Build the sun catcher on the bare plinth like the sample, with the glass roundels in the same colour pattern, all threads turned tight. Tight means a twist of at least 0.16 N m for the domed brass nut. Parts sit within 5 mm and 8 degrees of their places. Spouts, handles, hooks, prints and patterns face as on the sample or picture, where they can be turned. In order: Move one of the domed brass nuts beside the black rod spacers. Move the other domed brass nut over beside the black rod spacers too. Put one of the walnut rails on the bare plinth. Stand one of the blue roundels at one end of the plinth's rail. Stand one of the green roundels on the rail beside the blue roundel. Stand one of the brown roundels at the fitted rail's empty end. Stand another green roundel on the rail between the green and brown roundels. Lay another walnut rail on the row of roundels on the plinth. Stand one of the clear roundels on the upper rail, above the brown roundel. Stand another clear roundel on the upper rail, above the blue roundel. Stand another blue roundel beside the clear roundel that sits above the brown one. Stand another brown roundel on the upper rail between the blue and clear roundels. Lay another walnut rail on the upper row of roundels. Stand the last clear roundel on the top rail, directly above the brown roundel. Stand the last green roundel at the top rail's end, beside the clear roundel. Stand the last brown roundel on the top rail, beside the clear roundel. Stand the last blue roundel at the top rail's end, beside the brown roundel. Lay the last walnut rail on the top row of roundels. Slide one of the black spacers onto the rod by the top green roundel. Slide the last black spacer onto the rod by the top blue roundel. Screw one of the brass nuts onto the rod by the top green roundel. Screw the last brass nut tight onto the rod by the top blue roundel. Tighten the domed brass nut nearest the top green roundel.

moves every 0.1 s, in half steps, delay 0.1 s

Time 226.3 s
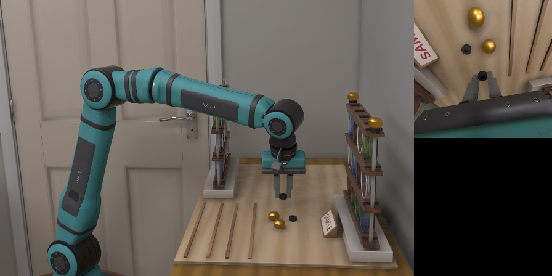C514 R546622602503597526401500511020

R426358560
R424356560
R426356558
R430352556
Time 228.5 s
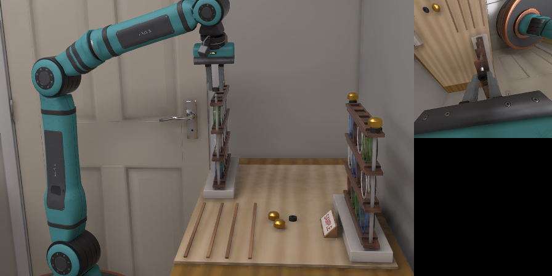C514 R506558636503596526401500511020

R498510500
R498512500
R498512500
R498512500
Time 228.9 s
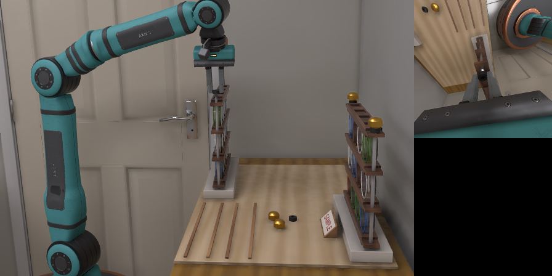C514 R506560636503596526401500511020

R498512500
R498512500
R498512500
R498512500
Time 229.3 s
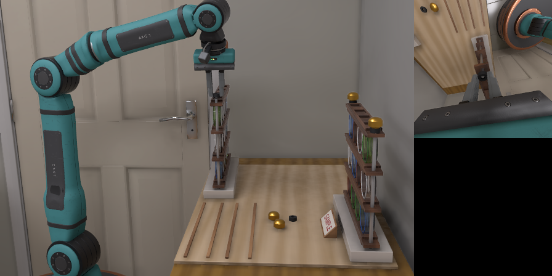C514 R506563636503596526401500511020

R498512502
R498512502
R496512502
R496508500
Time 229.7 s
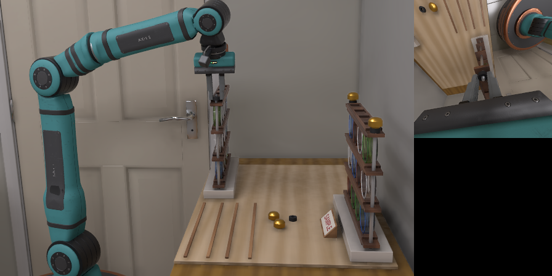C514 R506565636503597526401500511020

hold
hold
hold
R498498500500500500513
hold
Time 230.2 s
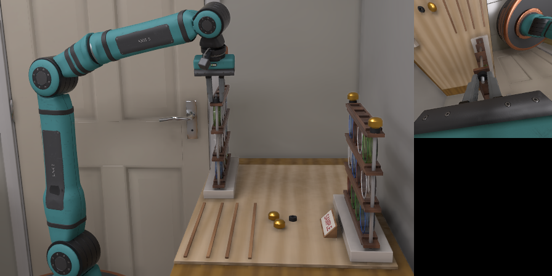C514 R506566636503596526401500511020

hold
hold
R498490502
R498474502
R503466494
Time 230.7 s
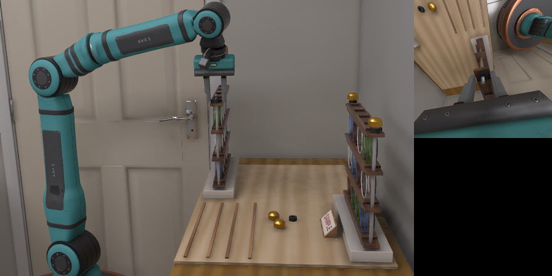C514 R506566636503596526401500511033

R508470477498500500500
R523496449494500501500
R537532418490500501500
R555568396488500501500
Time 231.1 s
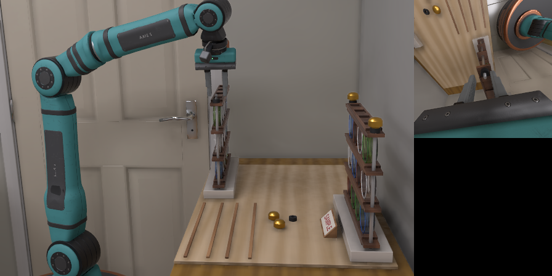C514 R508562632503597524401500511033

R566596386486500501500
R577614393486500501500
R583628407484500502500
R590634420484500502500
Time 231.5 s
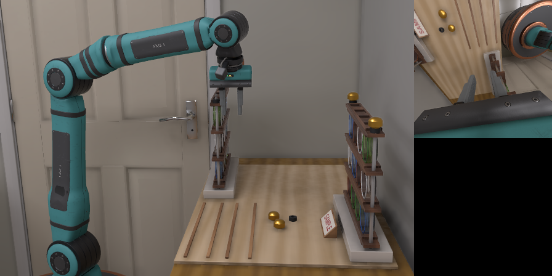C514 R519578614502598518401500511033

R595638430484500502500
R601636431484500500500
R603632427484500500500
R600624423484500500500
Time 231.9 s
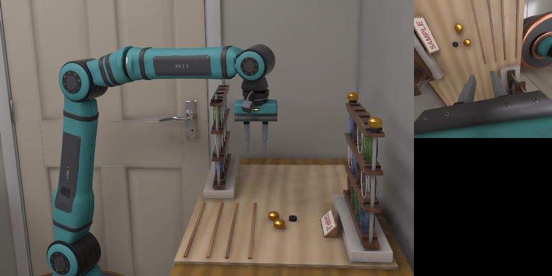C514 R535600602500600509401499511033

R596614419484500500500
R579598431488500499500
R555576450490500501500
R529548473
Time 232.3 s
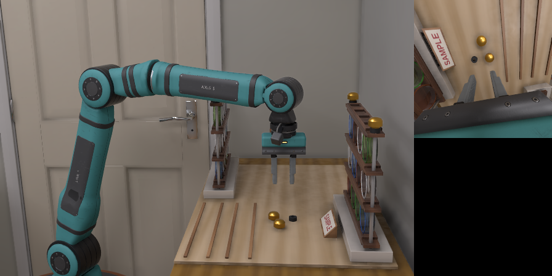C514 R550619589500600502401500511033

R511524489
hold
R500500500500500498500
hold
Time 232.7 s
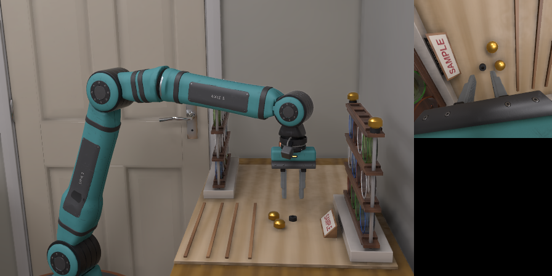C514 R552624587499600500401499511033

hold
R498514502
R498532502
R498554502
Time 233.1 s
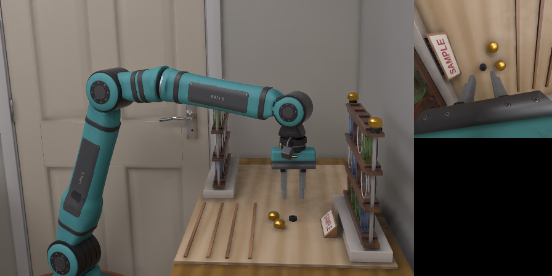C514 R552625587500600500401500511033

R500568500
R498566500
R498556500
R498534502
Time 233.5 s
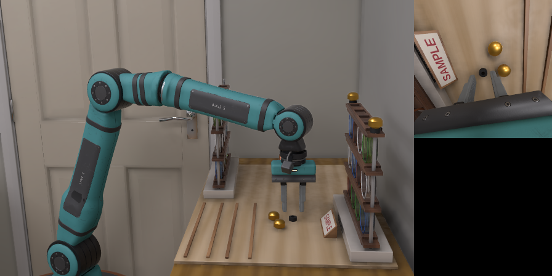C514 R553635586500600500401500511033

hold
hold
hold
hold
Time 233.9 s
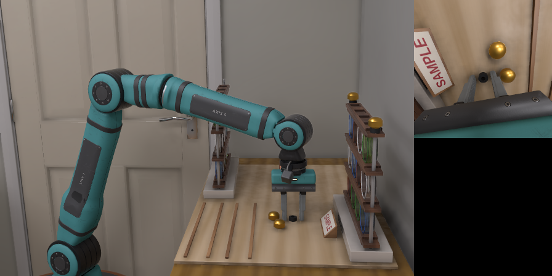C514 R553639587500600500401500511033

R498498500500500500467
hold
hold
hold
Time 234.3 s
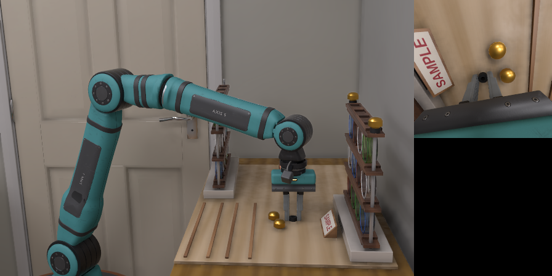C514 R553639586500600500401500511020

R498488502
R498474502
R495446511
R491416527
R484392554
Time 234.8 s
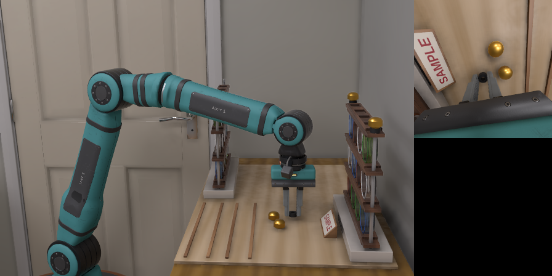C514 R552632588500600500401500511020

R475380585
R469376608
R465380622
R462384629
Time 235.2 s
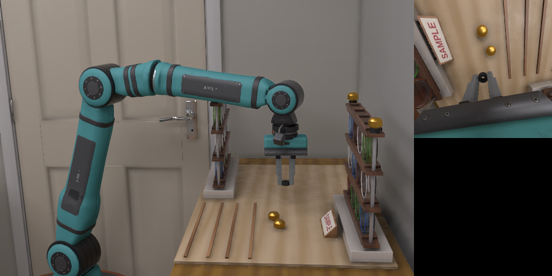C514 R548613603500600500401500511020

R460388631
R460390635
R458392637
R459396639
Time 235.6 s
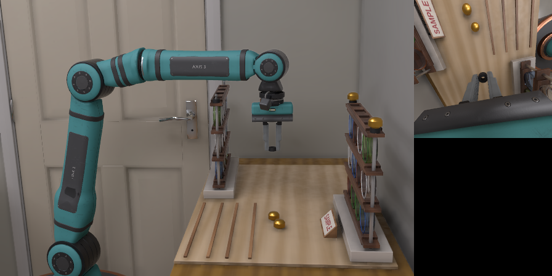C514 R542595625500600499401500511020

R457400639
R457404641
R457408645
R456414650
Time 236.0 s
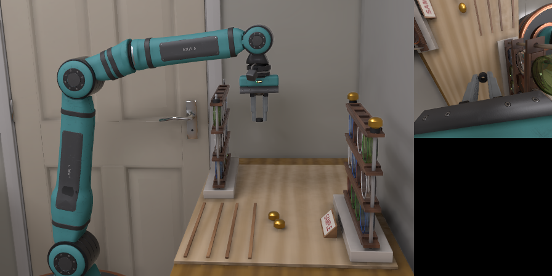C514 R535579647500600499401500511020

R456420652
R454426654
R452432656
R453440658
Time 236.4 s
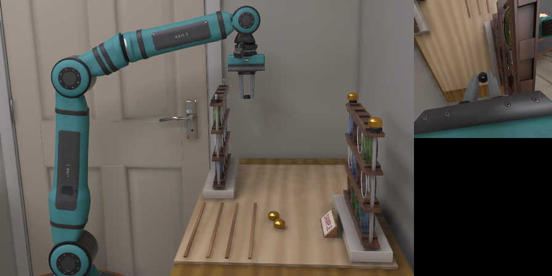C514 R528567672500600499401500511020

R453446658
R453450660
R451454662
R454464654
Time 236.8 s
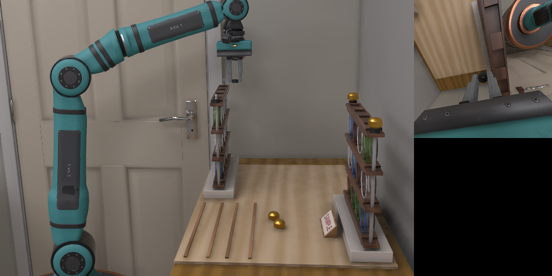C514 R521559698500600499401500511020

R458476637
R467494606
R479508567
R487516534
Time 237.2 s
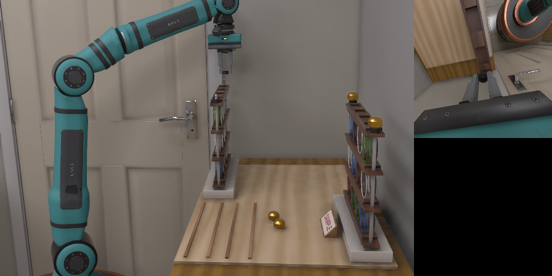C514 R515557718500600499401500511020

hold
hold
hold
hold
hold
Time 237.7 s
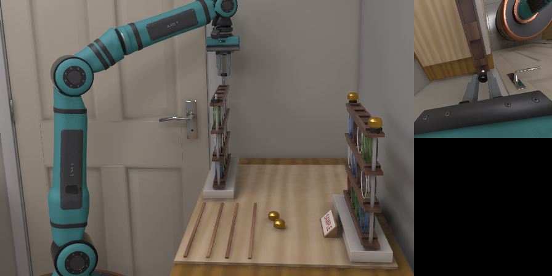C514 R515558719500600500401500511020

hold
hold
R496498496
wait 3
R498498498
hold
hold
R498502498
R498506498
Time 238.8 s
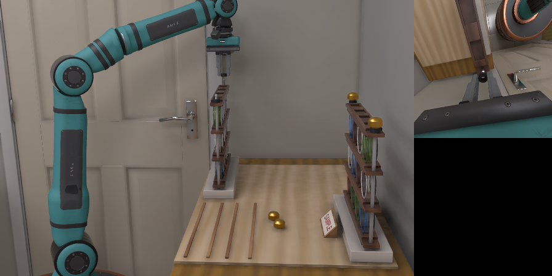C514 R515559719500600500401500511020

R498508498
R496510498
R496510498
R496512498
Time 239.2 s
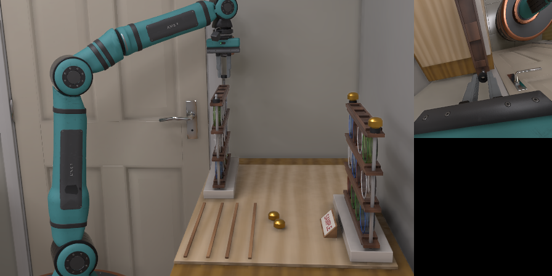C514 R515560719500600500401500511020

R498512498
R498512500
R498512500
R498512498
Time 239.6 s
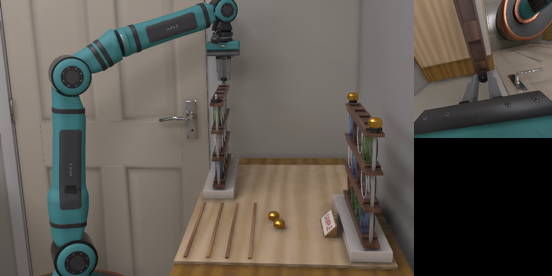C514 R515563719500600500401500511020

R498512498
R498512498
R496512498
R496512498
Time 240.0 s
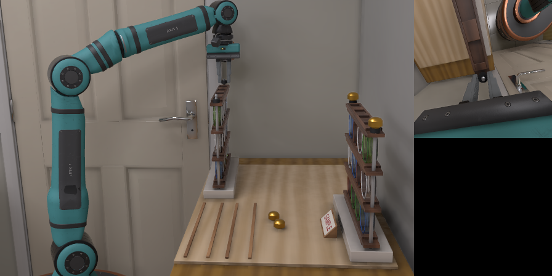C514 R515565719500600500401500511020

hold
hold
hold
hold
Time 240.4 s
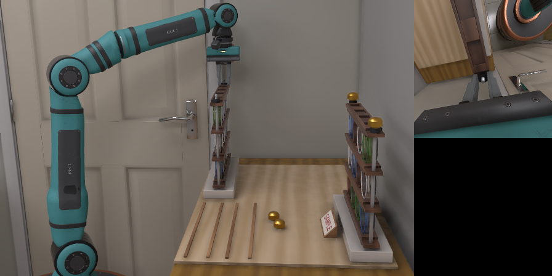C514 R515567719500600500401500511020

R498498498500500500522
hold
hold
hold
R496488498
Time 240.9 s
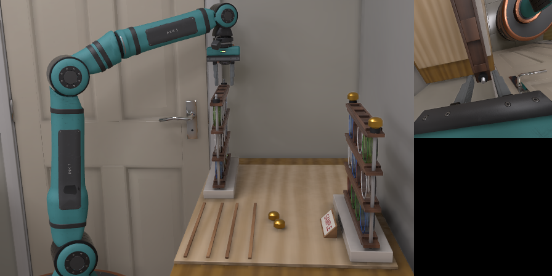C514 R515567719500600500401500511042

R496474500
R501460488
R509452469
R519458434500496500500
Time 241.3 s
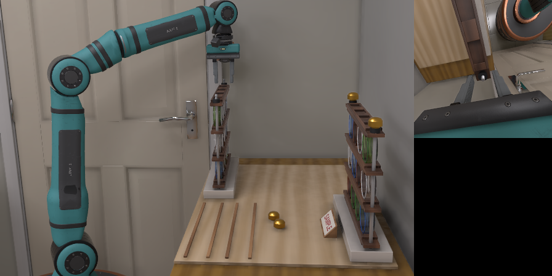C514 R515563718500600500401500511042

R531472394500494500500
R542490361500492500500
R546506339500490500500
R547520332500490498500
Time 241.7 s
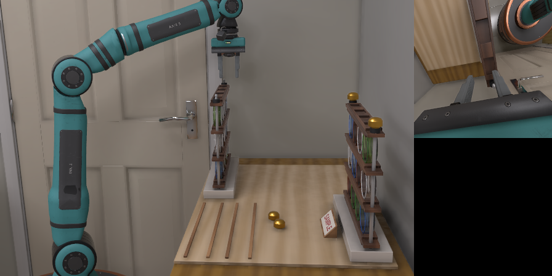C514 R520559702500600500400500507042

R543530329498490498500
R539540330498490498500
R536550331498490500500
R532560333498490500500
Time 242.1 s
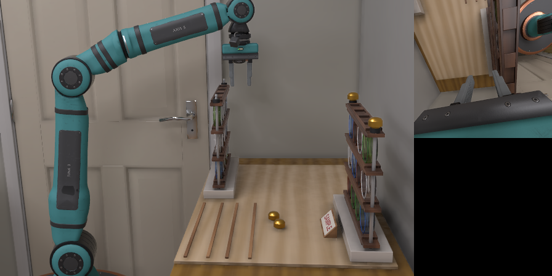C514 R528564674500600501400500502042

R529572336498490500500
R523580340498490500500
R519588344498492500500
R517594346498492498500
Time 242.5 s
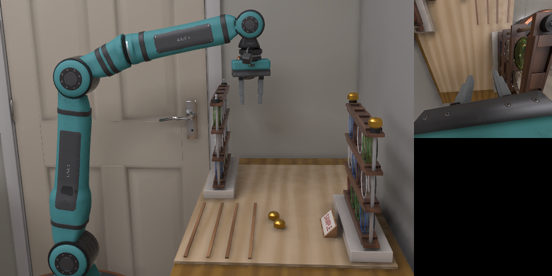C514 R533576648500600501400500496042

R517600351498492498500
R516604353498492500500
R516606355498492500500
R515608357498492500500
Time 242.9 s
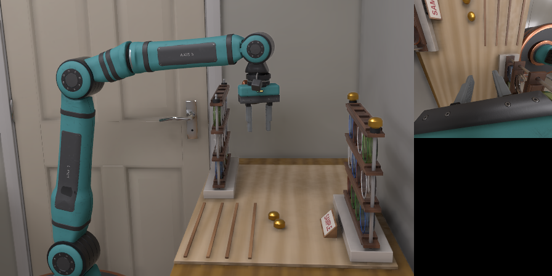C514 R536592624500600501400500492042

R515610359498492500500
R514612365498492500500
R512608375498492500500
R511596399
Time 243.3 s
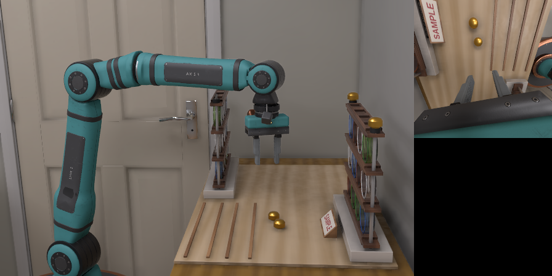C514 R539610601500600500401500487042

R508576428
R504550460
hold
R499510496500498500500
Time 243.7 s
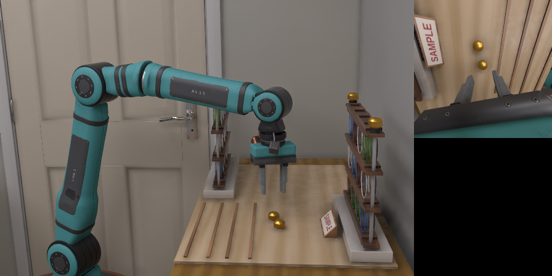C514 R540622589500600500401500485042

hold
hold
hold
hold
